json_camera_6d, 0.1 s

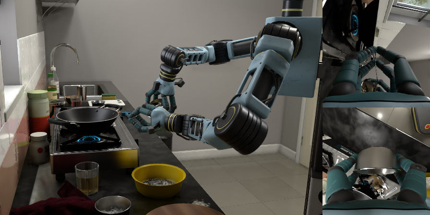R -12 13 1334, -25 88 40, 60 46 -65, 72, tips 19 -43 131, 19 45 131, -19 47 131, -19 -45 131. L -90 30 1192, -86 -12 50, -6 -94 -34, 0, tips 18 6 131, 19 -6 131, -19 -7 130, -19 5 130. Camera 493, 2 -97 -22
{"right": {"position": [-0.012, 0.013, 1.334], "rotation": [0.759, -0.084, 0.645, 0.603, 0.465, -0.648], "gripper": 0.072, "thumb": [0.019, -0.043, 0.131], "index": [0.019, 0.045, 0.131], "middle": [-0.019, 0.047, 0.131], "ring": [-0.019, -0.045, 0.131]}, "left": {"position": [-0.090, 0.030, 1.192], "rotation": [-0.508, 0.319, -0.800, -0.058, -0.939, -0.338], "gripper": 0.000, "thumb": [0.018, 0.006, 0.131], "index": [0.019, -0.006, 0.131], "middle": [-0.019, -0.007, 0.130], "ring": [-0.019, 0.005, 0.130]}}

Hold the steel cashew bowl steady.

{"right": {"position": [-0.010, 0.011, 1.335], "rotation": [0.748, 0.067, 0.660, 0.576, 0.428, -0.697], "gripper": 0.057, "thumb": [0.019, -0.028, 0.130], "index": [0.019, 0.022, 0.129], "middle": [-0.019, 0.023, 0.129], "ring": [-0.019, -0.021, 0.129]}, "left": {"position": [-0.086, -0.002, 1.190], "rotation": [-0.500, 0.117, -0.858, 0.058, -0.984, -0.168], "gripper": 0.000, "thumb": [0.019, -0.016, 0.118], "index": [0.020, 0.025, 0.110], "middle": [-0.018, 0.022, 0.111], "ring": [-0.018, -0.017, 0.117]}}
